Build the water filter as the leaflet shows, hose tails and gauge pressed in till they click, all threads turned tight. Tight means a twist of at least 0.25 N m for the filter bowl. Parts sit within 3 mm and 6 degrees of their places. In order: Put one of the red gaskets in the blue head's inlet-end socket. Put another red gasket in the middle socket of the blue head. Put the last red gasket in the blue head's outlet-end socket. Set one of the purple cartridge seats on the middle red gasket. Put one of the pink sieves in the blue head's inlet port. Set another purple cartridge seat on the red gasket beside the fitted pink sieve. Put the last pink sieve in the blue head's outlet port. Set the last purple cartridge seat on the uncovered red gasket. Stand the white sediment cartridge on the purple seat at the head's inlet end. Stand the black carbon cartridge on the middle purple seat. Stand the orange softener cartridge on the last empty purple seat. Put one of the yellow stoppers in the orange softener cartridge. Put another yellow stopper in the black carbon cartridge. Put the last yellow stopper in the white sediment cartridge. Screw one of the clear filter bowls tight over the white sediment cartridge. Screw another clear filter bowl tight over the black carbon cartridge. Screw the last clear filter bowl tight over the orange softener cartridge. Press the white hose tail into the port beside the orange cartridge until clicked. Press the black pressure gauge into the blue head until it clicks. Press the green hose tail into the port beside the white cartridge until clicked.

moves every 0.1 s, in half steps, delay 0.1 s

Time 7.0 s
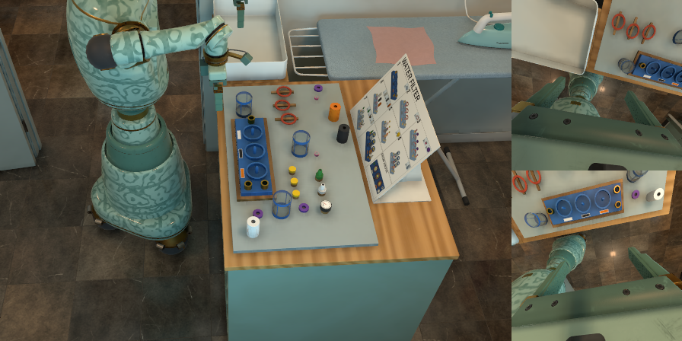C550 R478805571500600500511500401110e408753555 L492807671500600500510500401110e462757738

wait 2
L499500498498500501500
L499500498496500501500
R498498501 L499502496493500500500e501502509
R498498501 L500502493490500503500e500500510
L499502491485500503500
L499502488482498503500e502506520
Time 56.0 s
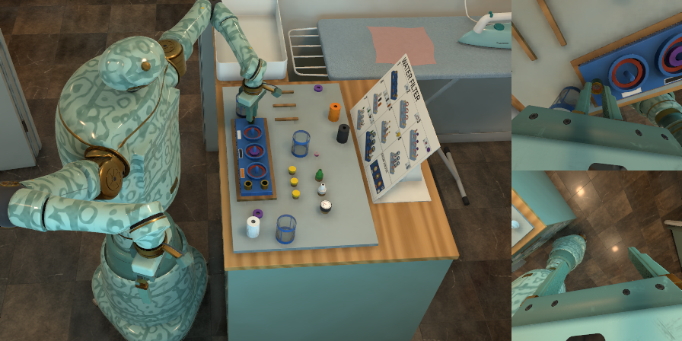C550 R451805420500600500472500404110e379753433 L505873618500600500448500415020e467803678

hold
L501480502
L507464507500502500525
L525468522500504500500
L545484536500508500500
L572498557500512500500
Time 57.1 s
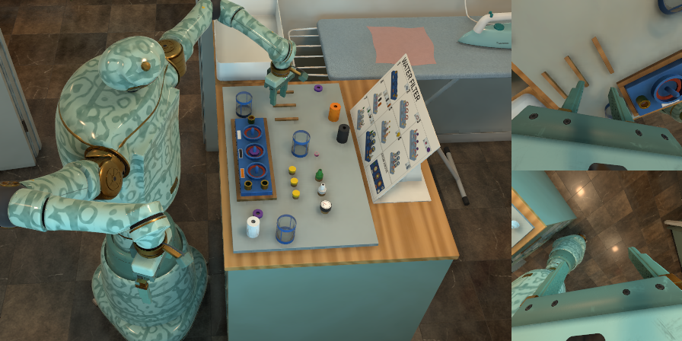C550 R450805420500600500472500404110e379753433 L534870641500600499433499426045e473802676

L607512589500524497500e566488465
L607510589502522496500
L597510581503518498500
L585512572503516498500
L564522553503512498500
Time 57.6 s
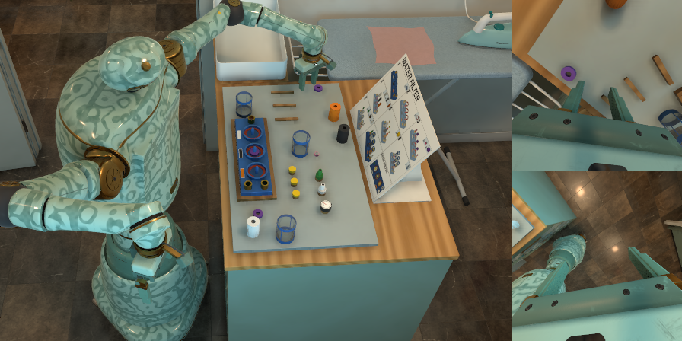C550 R451805420500600500472500404110e379753433 L561873663500600499420499440045e492802663

L541532534
L520532518502504499500
L507524507
L501516502
L500508500
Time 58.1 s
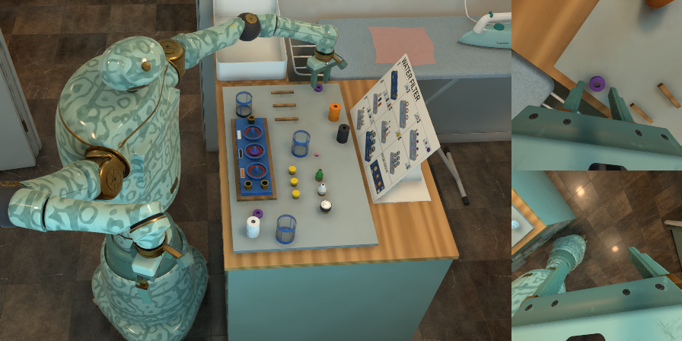C550 R451805420500600500472500404110e379753433 L568880669500600500417500445045e499807656

hold
hold
hold
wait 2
L497512500
L497520500
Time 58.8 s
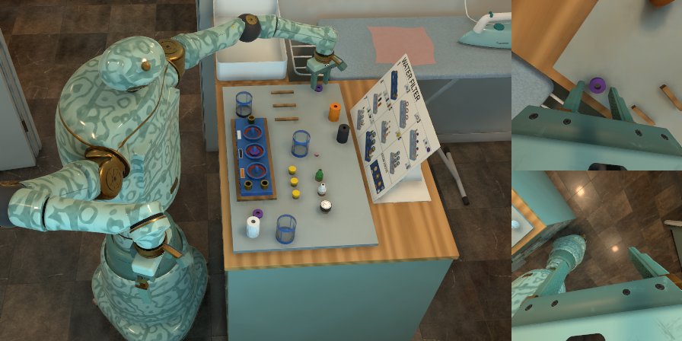C550 R451805420500600500472500404110e379753433 L568881669501600500417500445045e499808656

L497518500
L499510498
hold
hold
L498498501499500498481
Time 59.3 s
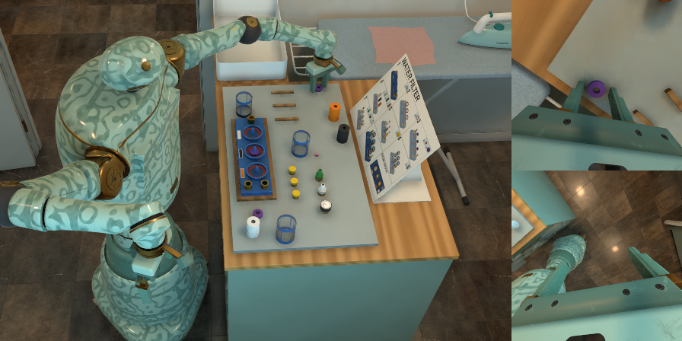C550 R451805420500600500472500404110e379753433 L568884669500600500417500445045e500809655

hold
hold
L502500499
hold
hold
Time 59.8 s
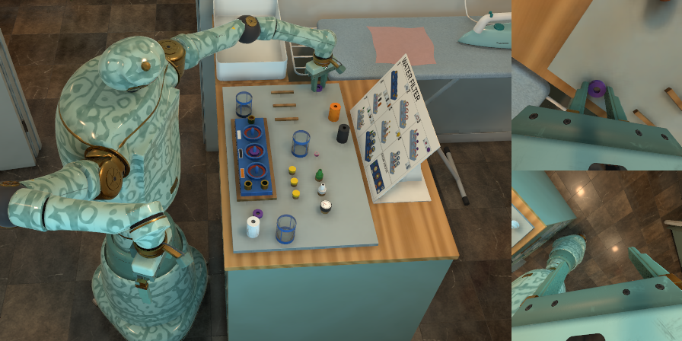C550 R451805420500600500472500404110e379753433 L568884669501600500417501445031e499809655

hold
L496480498
L491460491
L475456476
L456466455
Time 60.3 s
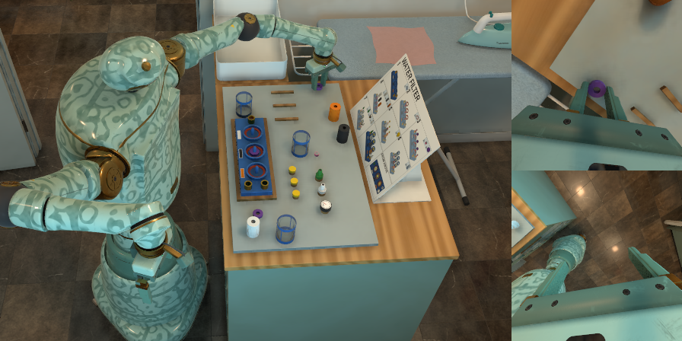C550 R451805420500600500472500404110e379753433 L567879667501600500417501445031e495805660

L433472430
L418474411500500503500
L409474403
L407474399
L407472399
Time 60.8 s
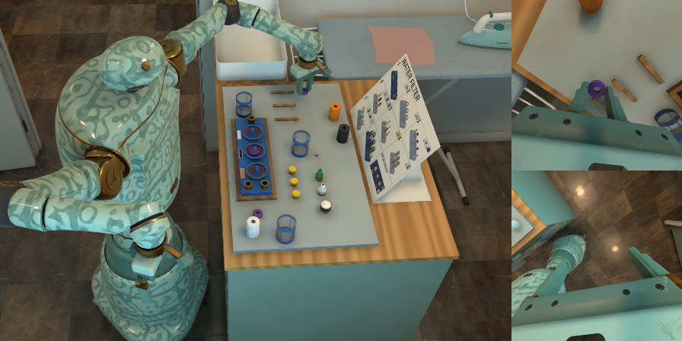C550 R450805420500600500472500404110e379753433 L548871647502600501417502445031e479801673

L407472399
L408474401
L406474398
L407474399e509490496
L412474403e525484490
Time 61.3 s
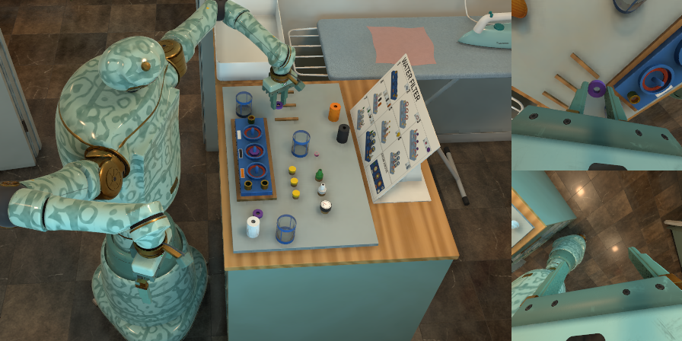C550 R451805420500600500472500404110e379753433 L526865624501600501417502445031e475801675

L425480418
L438490433
L457510457
L474528474
L486532488
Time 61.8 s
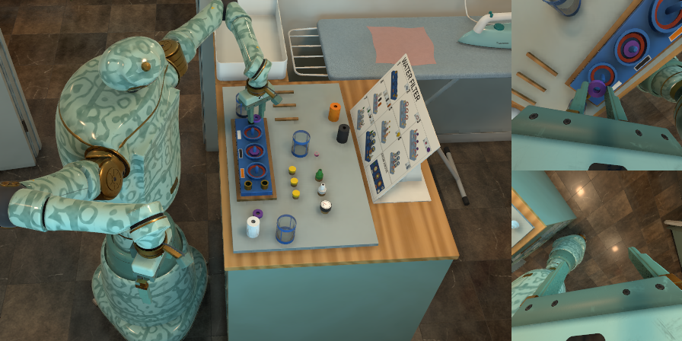C550 R451805420500600500472500404110e379753433 L507863604501600501417501445031e482799671

L495526496
L500516500
L500508500
hold
hold
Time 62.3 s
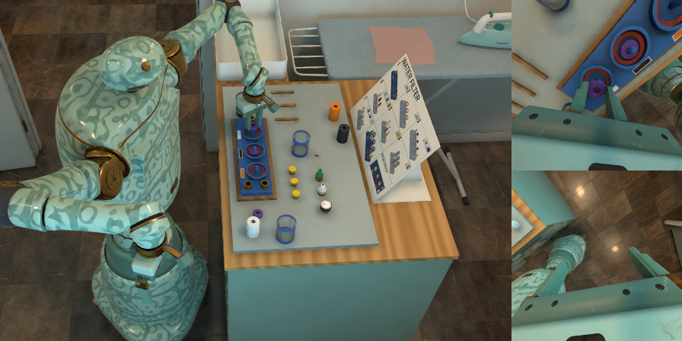C550 R451805420500600500472500404110e379753433 L506868603500600500417500445031e483800670

hold
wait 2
L500514500
L500530503
L498536501
L498534501
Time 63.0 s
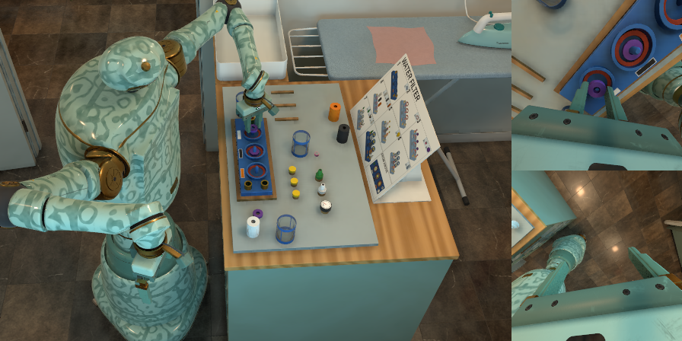C550 R451805420500600500472500404110e379753433 L506873603500600500417500445031e484801670

L500522500
L500510500
hold
L498500501500500500510
L500500500500500500503
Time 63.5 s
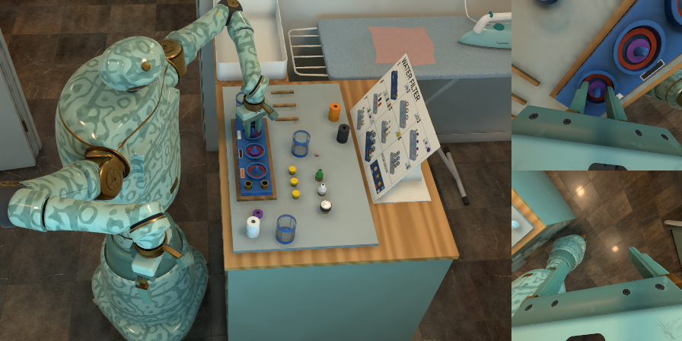C550 R451805420500600500472500404110e379753433 L506876603500600500417500445035e484802670

hold
hold
hold
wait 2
L500478500
L500458500
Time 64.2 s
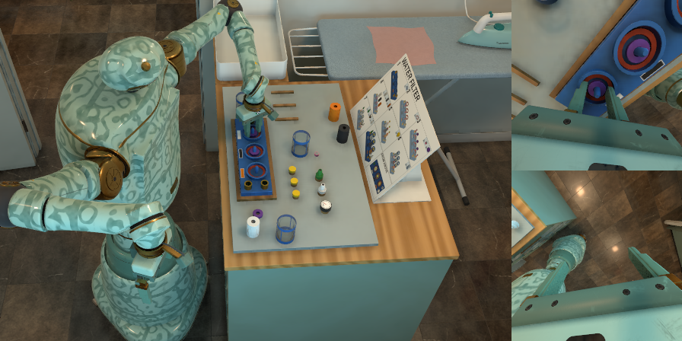C550 R451805420500600500472500404110e379753433 L506875603500600500417500445034e484802670

L506444498500498500500
L518442495500498500494
L544452486500496500500
L571468479e543476467
L598478472500494500500e557472452
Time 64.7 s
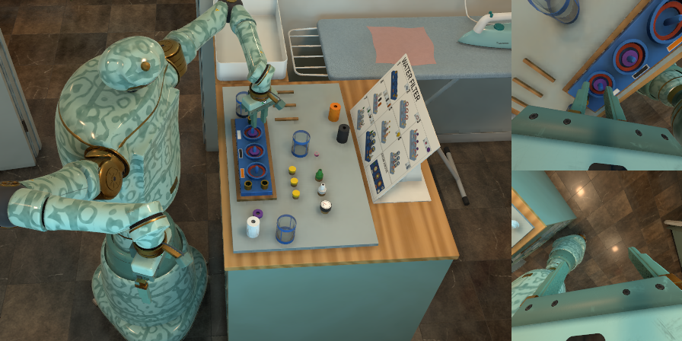C550 R450805420500600500472500404110e379753433 L515862601500600500418500443028e488797667

L616478467500492500500
L621476463500490500500
L621476463499490498500
L615482465500490497500
L606492469500492497500
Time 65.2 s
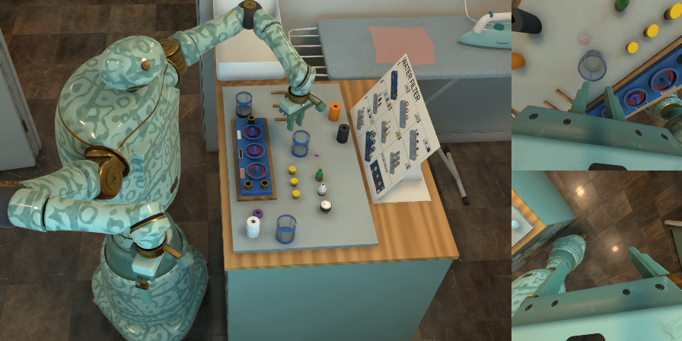C550 R451805420500600500472500404110e379753433 L545857591499600500423499436028e504792650

L586516476500494497500
L563540482500494497500
L540568491500494497500
L519586496499494498500
L506584501
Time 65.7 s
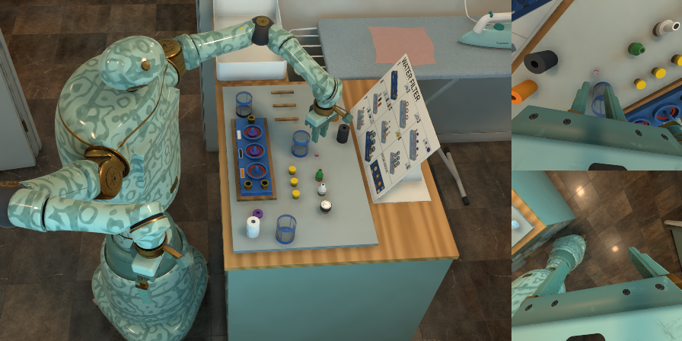C550 R451805420500600500472500404110e379753433 L561869586499600500427499432028e511799637

L501568502500498497500e504528492
L498546501e502516496
L498526501
L498514501
L498508501
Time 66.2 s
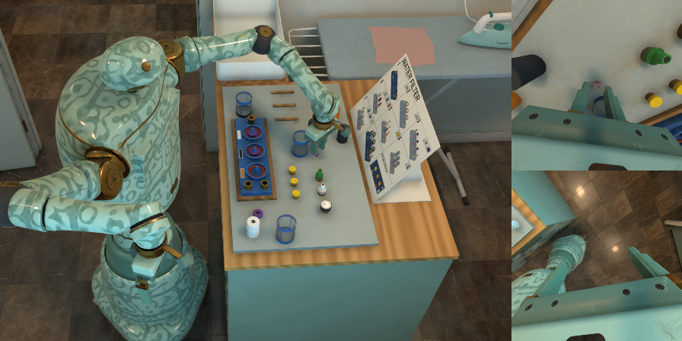C550 R451805420500600500472500404110e379753433 L561880586500600500428500431028e512804636

hold
hold
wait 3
L498510501
L498518501
L500518500
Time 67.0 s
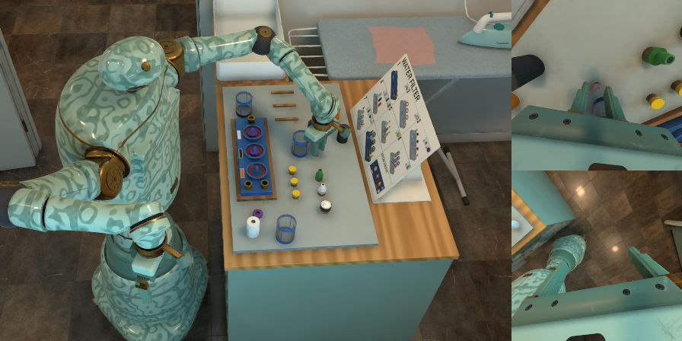C550 R451805420500600500472500404110e379753433 L561882587500600500428500431028e512805636

L500510500
hold
hold
L500498500500500500484
hold
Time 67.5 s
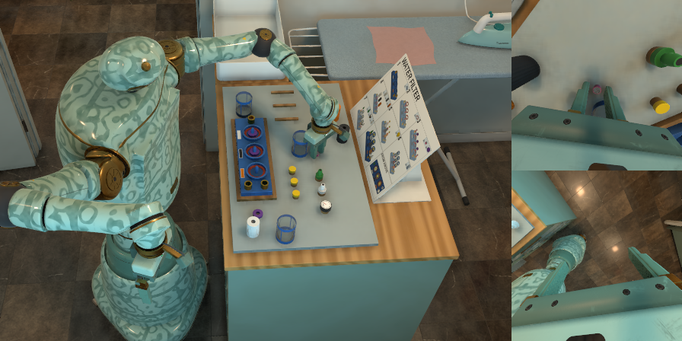C550 R451805420500600500472500404110e379753433 L561884587500600500428500431028e512806635

L500500500
hold
hold
hold
L498478501
L498452501
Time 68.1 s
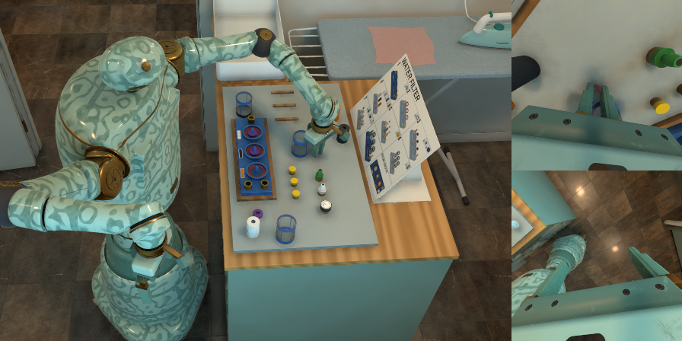C550 R451805420500600500472500404110e379753433 L561882587500600500428500431014e512805636

L498422497
L490406490
L473414475498498501500
L455436461
L434462441e502462489
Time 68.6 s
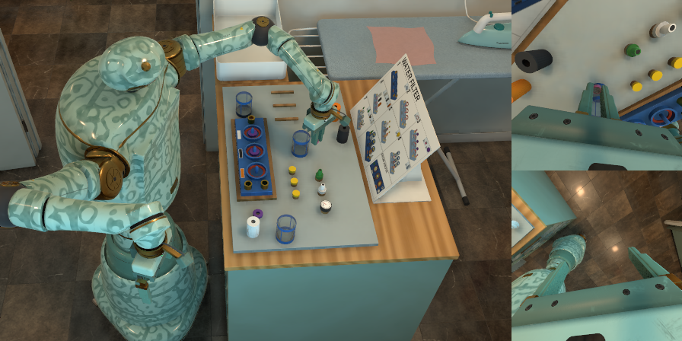C550 R451805420500600500472500404110e379753433 L555862582501600499428500430014e510795638

L418484426e507470478
L406498415
L402504410
L401506408
L402506410
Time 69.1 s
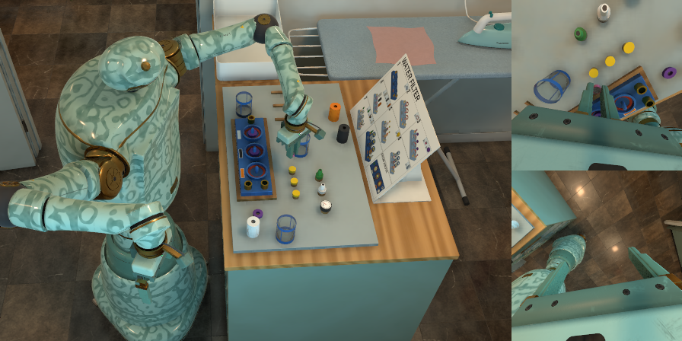C550 R451805420500600500472500404110e379753433 L531861561501600500428500430014e513789629

L414508424
L430512439
L454524459
L474536477
L489536491
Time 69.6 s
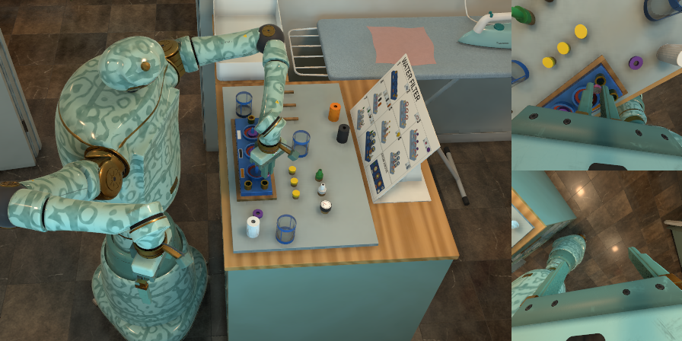C550 R450805420500600500472500404110e379753433 L515866547500600500428500430014e516790616

L496526498
L498514501
L500506500
hold
hold
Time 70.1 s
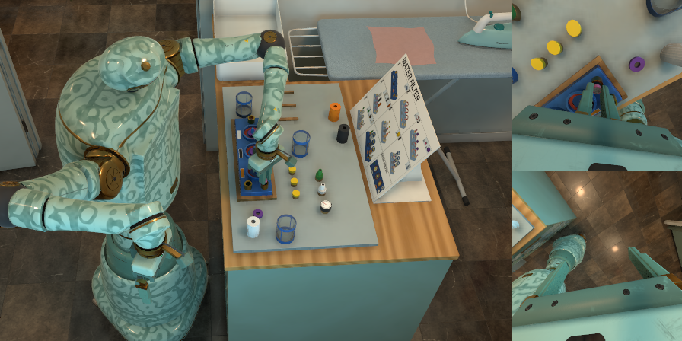C550 R451805420500600500472500404110e379753433 L515870546500600500428500430014e517792615

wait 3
L500502500
L501504502
L500508503
L498510501
L498510501
L500506500
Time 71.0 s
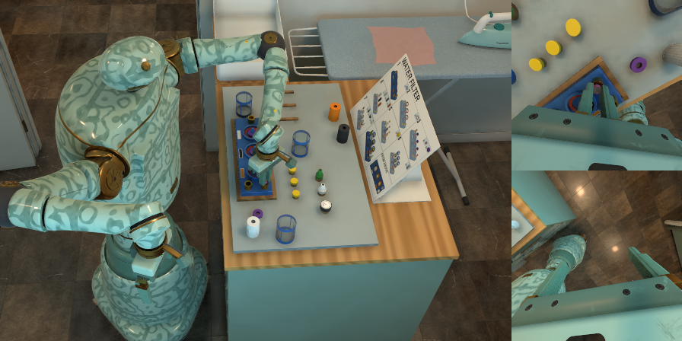C550 R451805420500600500472500404110e379753433 L515872546500600500428500430014e517794615

hold
hold
L500500500500500500506
hold
hold
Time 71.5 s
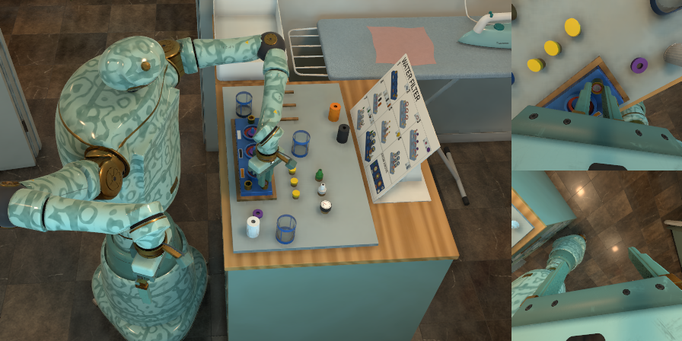C550 R451805420500600500472500404110e379753433 L515873546500600500428500430020e517794615

hold
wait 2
L499484498500502500500
L498470494500504500525
L496470481500506500500
L490484465500510500500
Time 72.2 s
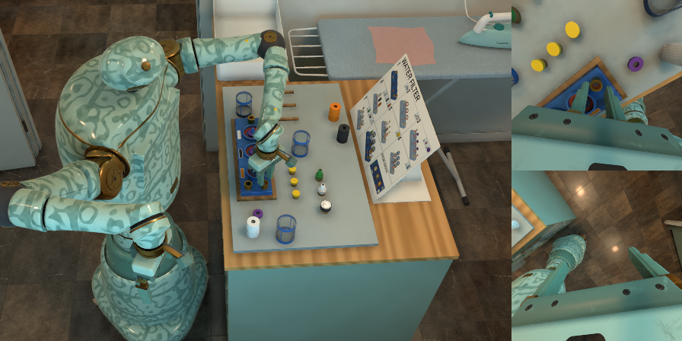C550 R451805420500600500472500404110e379753433 L515868545500600500426500432045e517791614

L486504442500518500500
L483520424500524500500
L482528422500524500500
L484530433499520498500
L488534455497516500500
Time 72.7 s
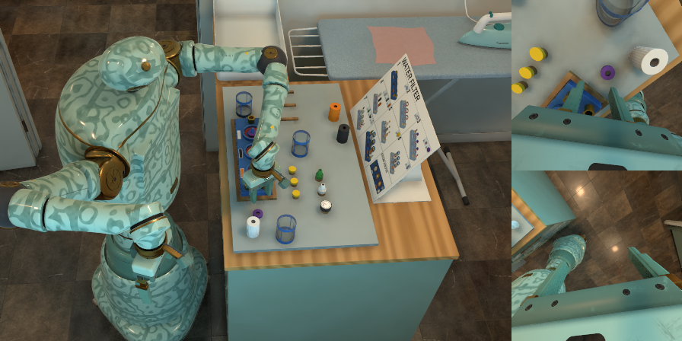C550 R451805420500600500472500404110e379753433 L511873527500600500415500447045e517796596

L493538476498512501500
L499530491
L499520498499502498500
L500510500
L498504501
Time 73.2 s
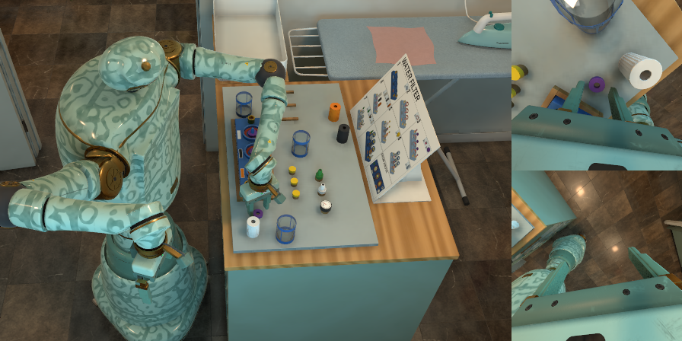C550 R451805420500600500472500404110e379753433 L510880524500600500412500452045e517802592

hold
hold
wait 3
L500512500
L500522500
L498520501
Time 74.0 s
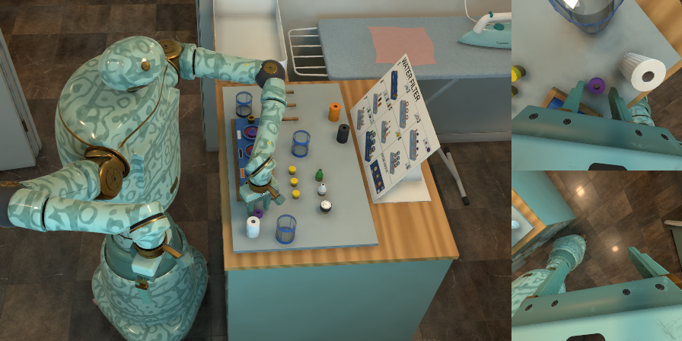C550 R451805420500600500472500404110e379753433 L510882524500600499412500452045e517803592

L501510502
hold
L500500500
L497500500500500500481
hold
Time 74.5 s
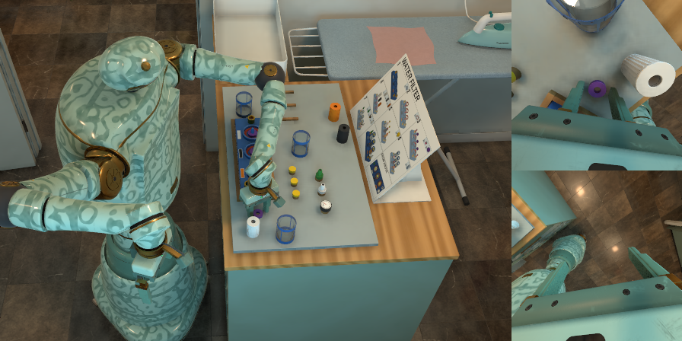C550 R451805420500600500472500404110e379753433 L510884524500600499412500452036e517804592

hold
hold
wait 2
L500478503
L500458507
L500444524
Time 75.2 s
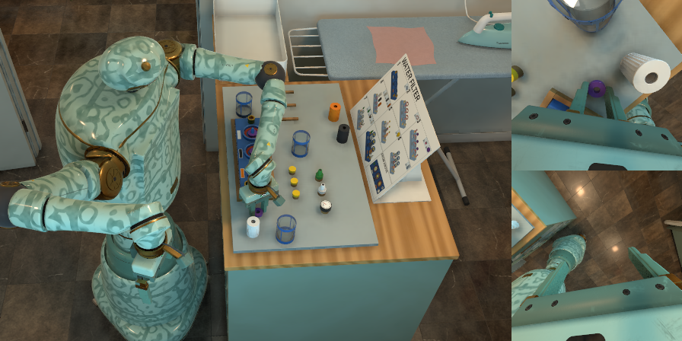C550 R451805420500600500472500404110e379753433 L510881524500600499412500452030e517803592

L497440548
L497444578
L497452600501498502500
L497454610
L497458607
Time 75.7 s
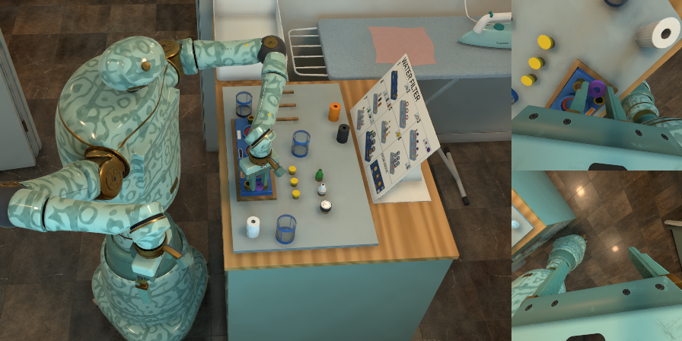C550 R451805420500600500472500404110e379753433 L510866545500600499413500451030e517791615

L496470588
L496484567
L497506544
L498526526
L500530510
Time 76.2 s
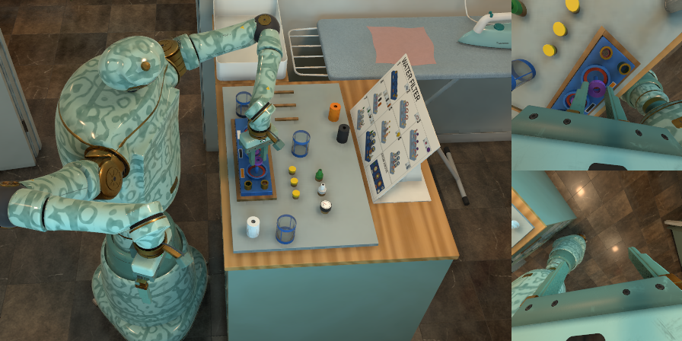C550 R450805420500600500472500404110e379753433 L509864561500600500413500451030e513790631

L500522503
L500512500
L500506500
hold
hold
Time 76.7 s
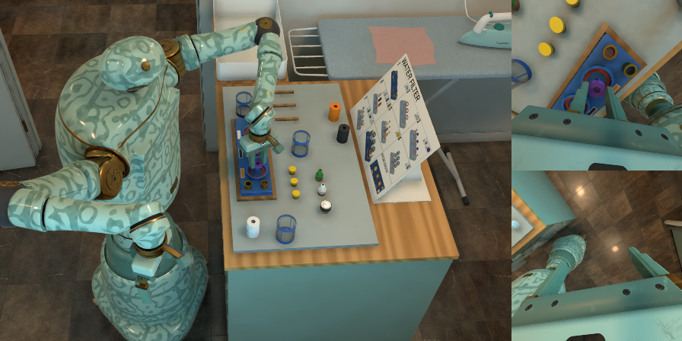C550 R451805420500600500472500404110e379753433 L509868561500600500413500451030e513792630

L498500501
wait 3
L497516500
L497532500
L497538500
L498534501
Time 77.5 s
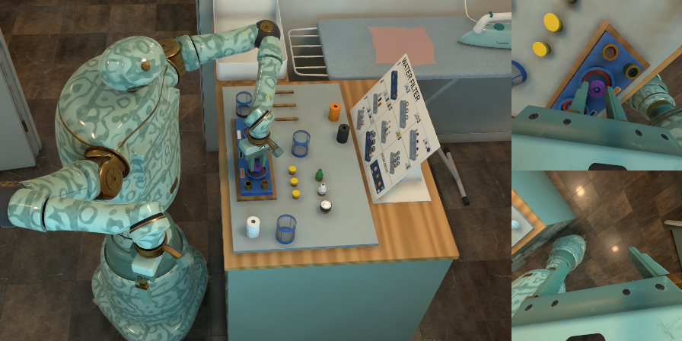C550 R451805420500600500472500404110e379753433 L509873561500600500413500451030e514796630

L498524501
L498512501
L500504500
L500500500500500500510
L498500501500500500504
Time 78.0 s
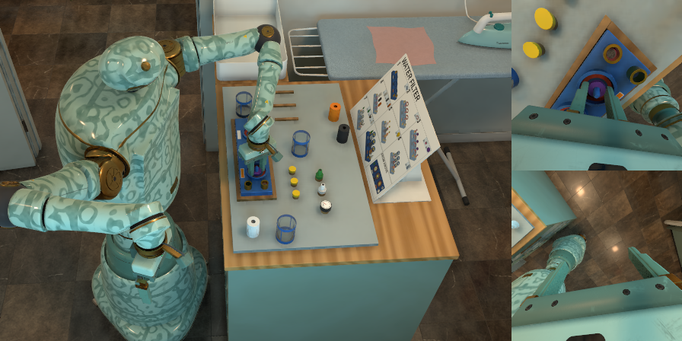C550 R451805420500600500472500404110e379753433 L509877561500600500413500451036e514798629

hold
L498500501500500500497
hold
hold
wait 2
L500476500
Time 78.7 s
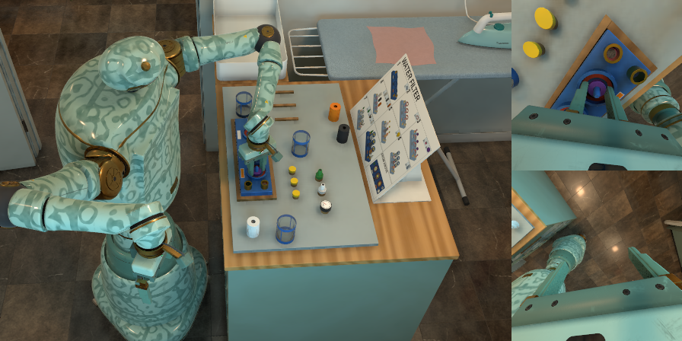C550 R451805420500600500472500404110e379753433 L509877561500600500413500451032e514798629

L499454498500500500503
L500442490
L499444478500502500521
L497460451501504502500
L496478422501504502500
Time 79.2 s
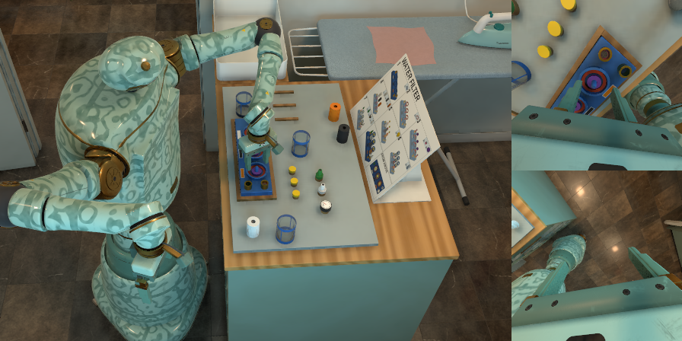C550 R450805420500600500472500404110e379753433 L509864556500600500412500452053e515790625

L497486392500506500500
L496490373499506498500
L493490365499506498500
L494490370498508501500
L493492383
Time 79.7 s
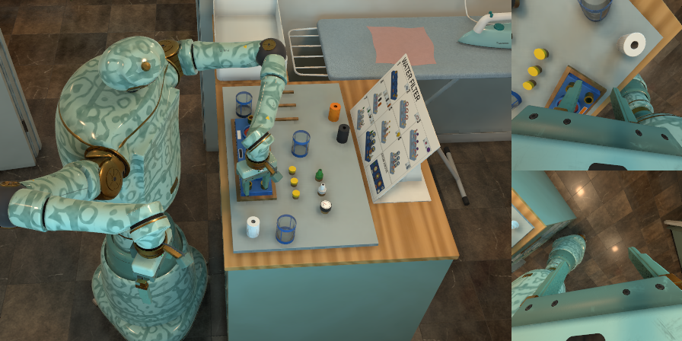C550 R451805420500600500472500404110e379753433 L507862524499600501410499457053e516788593

L496498400497504500500
L496512429499504498500
L498524455
L501528480
L501522494
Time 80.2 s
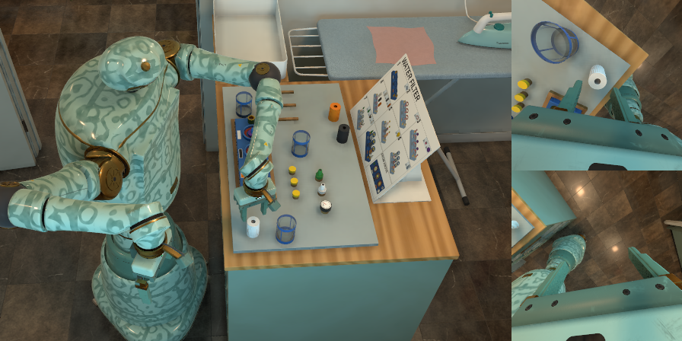C550 R451805420500600500472500404110e379753433 L506865507499600501409499459053e512793577

L500514500
L500508500
hold
hold
hold
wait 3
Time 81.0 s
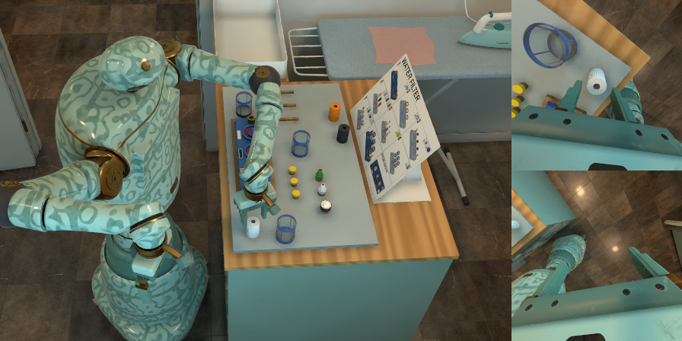C550 R451805420500600500472500404110e379753433 L506867507499600500409499459053e512795577

L500514503
L500530503
L498536501
L498530501
L498520501
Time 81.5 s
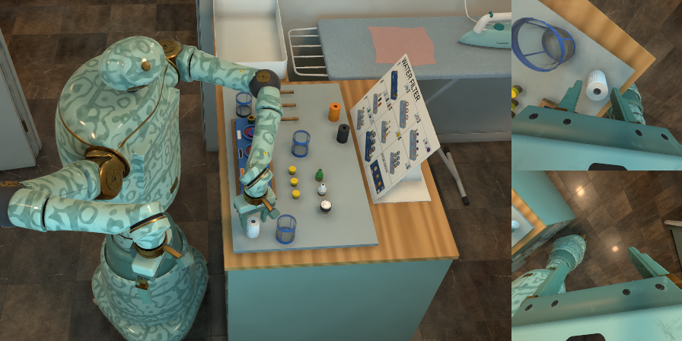C550 R451805420500600500472500404110e379753433 L506874507499600500409499459053e513799576

L498510501
hold
hold
L500498500500502500480
hold
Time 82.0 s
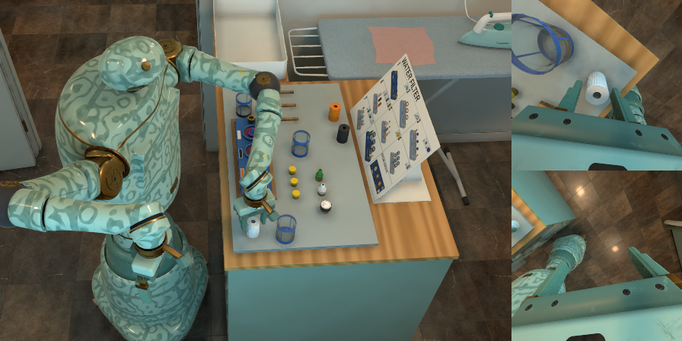C550 R451805420500600500472500404110e379753433 L506875507499600500408499460035e512800576

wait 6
L498498501
hold
hold
hold
L500478503
L500456507
L500442524
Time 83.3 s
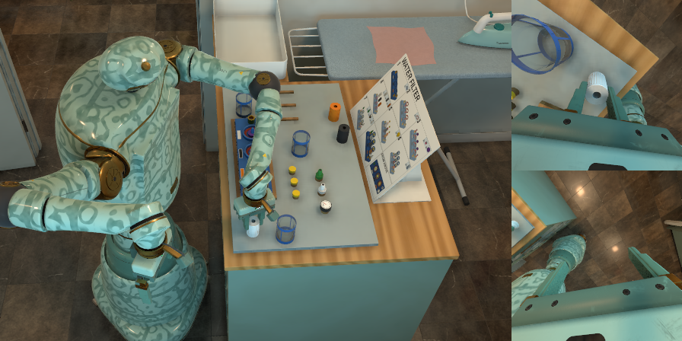C550 R451805420500600500472500404110e379753433 L506872507499600500408499460035e513797577

L498442546
L498456577500498500500
L499470606
L499478623
L498482632
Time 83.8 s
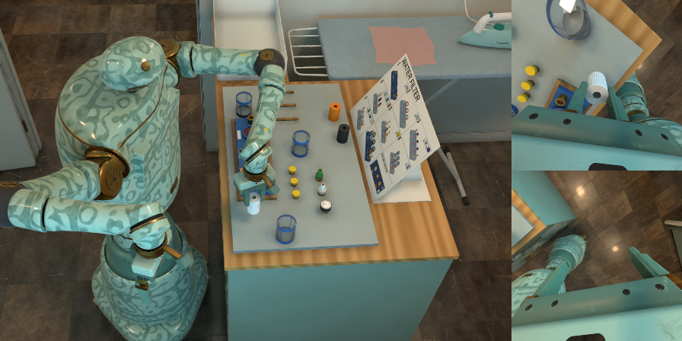C550 R451805420500600500472500404110e379753433 L506861526500600499408500460035e517787599

L498484632
L498482632501500502500
L497482634
L497484634
L497484634
